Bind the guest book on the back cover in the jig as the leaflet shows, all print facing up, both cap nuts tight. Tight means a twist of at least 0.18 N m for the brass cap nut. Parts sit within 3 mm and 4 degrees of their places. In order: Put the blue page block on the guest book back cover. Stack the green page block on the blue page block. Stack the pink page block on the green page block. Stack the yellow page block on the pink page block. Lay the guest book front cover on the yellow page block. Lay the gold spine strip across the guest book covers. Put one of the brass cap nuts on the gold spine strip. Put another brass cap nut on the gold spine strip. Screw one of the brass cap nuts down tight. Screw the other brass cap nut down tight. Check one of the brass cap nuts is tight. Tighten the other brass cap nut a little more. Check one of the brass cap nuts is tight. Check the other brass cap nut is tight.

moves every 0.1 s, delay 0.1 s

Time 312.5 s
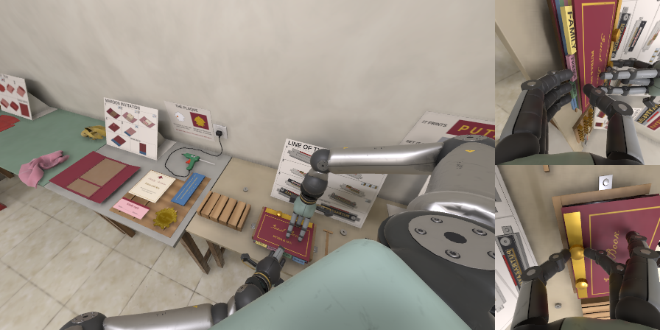C547 R557669335498600496460495408018t500481644i523579645m500517646r477588641e621564317 L533672303549558565534419547016t500518644i523484647m500484647r477484646e420626246 E474546

R500499499500505500500
R500499499500505500500
hold
hold
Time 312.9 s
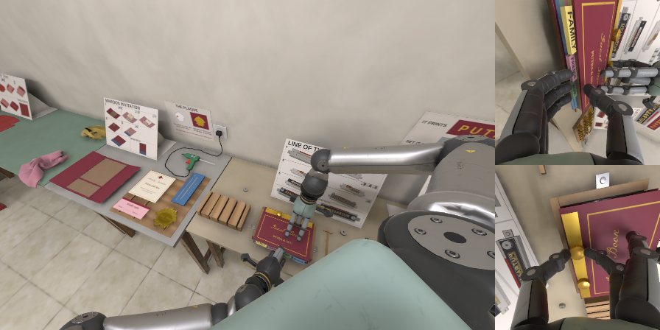C546 R557669335497600496454495411018t500481644i523579645m500517646r477588641e621564317 L533672303549558565534418547016t500518644i523484647m500484647r477484646e420626246 E474546

Rt500520491m500470485r500501499
R499498498500500500500t500507498m500489497r500501500
R499498498500498500500t500499500m500500501
R499496499500497500500m500501500r500501499
R499487499500498500500
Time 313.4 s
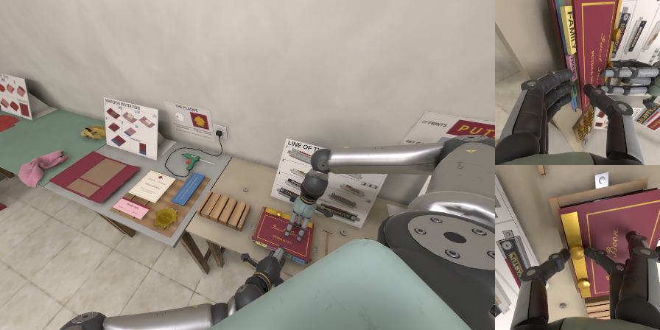C547 R557669335497600495455495411021t500479645i523579645m500518647r477587641e621564317 L533672303549558565534419547016t500518644i523484647m500484647r477484646e420626246 E474546

R497479500500497500500t500500499m500501499
R490484503500492500500t500497500i500505497m500504500r500503499e494495508
R484493506500486499500i500513492r500509494
R481498508500483499500i500517489r500510492
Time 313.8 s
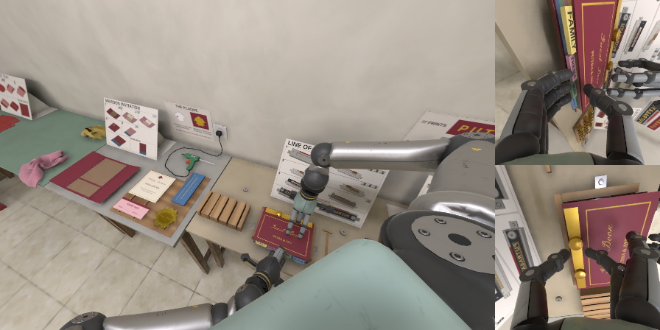C546 R555663336497600495462494408023t500479644i523580644m500519646r477588640e620562318 L533672303549558565534418547016t500518644i523484647m500484647r477484646e420626246 E474546

R479499507500483500500m500502500r500509493
R480499507500482500500i500510492r500507494
R480499507500482500500i500507494r500507494
R481499506500483500500i500505496r500504497
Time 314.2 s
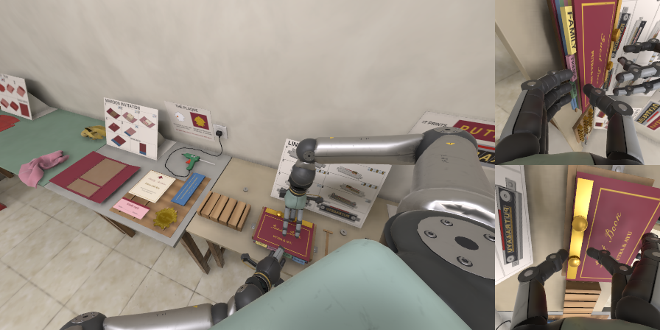C547 R547663339499600495488494401028t500476645i523596634m500522646r477597634e613565325 L533672303549558565534418547016t500518644i523484647m500484647r477484646e420626246 E474546

R482500506501484500500i500504497r500504496
R486505505501489500500i500502499
R492511502500493500500i500501499 Li500508497
R497514500
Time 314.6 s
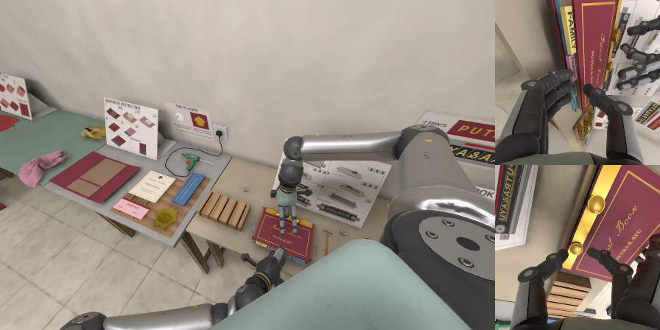C547 R540664342501600495511495401029t500476645i523602629m500523646r477601631e605567331 L534672303549558565534418547016t500518644i523484647m500484647r477484646e420626246 E474546

R499513499r500501499
R500507499
hold
hold
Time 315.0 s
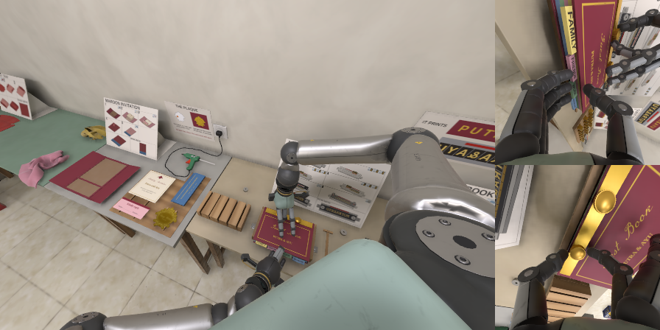C547 R539669343501600495513494401029t500476645i523602629m500523646r477602629e604569331 L533672303549558565534419547016t500518644i523484646m500484647r477484646e420626246 E474546

R500499498
Rt500501500m500499500
Rt500504500m500495500
R499500499501499500500
Rt500504500m500495500
